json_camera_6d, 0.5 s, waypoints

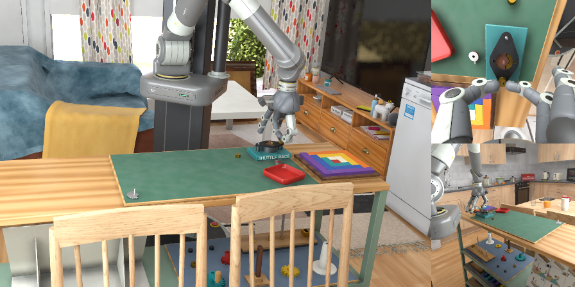R 226 -15 1769, -6 94 34, -34 -34 87, 10, tips 0 -19 158, 30 105 171, 0 15 161, -30 105 171. Base. Camera 1494, 6 -94 -35
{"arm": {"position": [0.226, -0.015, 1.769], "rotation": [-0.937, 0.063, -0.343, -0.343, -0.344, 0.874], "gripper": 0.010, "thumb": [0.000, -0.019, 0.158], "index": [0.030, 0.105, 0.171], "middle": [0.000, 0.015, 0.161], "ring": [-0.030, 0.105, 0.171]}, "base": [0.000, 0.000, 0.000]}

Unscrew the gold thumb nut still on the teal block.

{"arm": {"position": [0.225, -0.014, 1.769], "rotation": [-0.949, 0.055, -0.311, -0.310, -0.343, 0.886], "gripper": 0.006, "thumb": [0.000, -0.018, 0.158], "index": [0.030, 0.105, 0.171], "middle": [0.000, 0.013, 0.160], "ring": [-0.030, 0.105, 0.171]}, "base": [0.000, 0.000, 0.000]}
